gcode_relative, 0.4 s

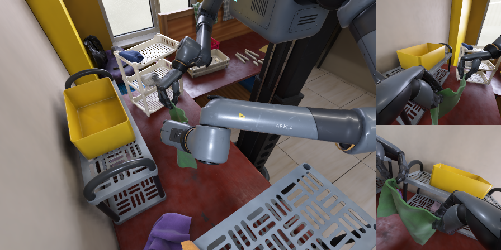R 403 3 255, 6 37 -93, 99 12 11, 0, tips 16 36 125, 24 50 125, 6 50 126, -13 48 121. L 414 173 297, -30 -52 -80, -83 56 -5, 1, tips 16 -41 122, 25 -58 125, 6 -59 124, -13 -53 121. Base. Camera 500 534 743, -19 -63 -75, -94 33 -3

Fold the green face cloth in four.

T1 G91 G1 X0.1 Y-19.5 Z15.4 A-11.4 B-4.0 C1.3 S0.1
T2 G91 G1 X-8.2 Y-14.3 Z-15.1 A-1.3 B-0.9 C8.6 S0.0
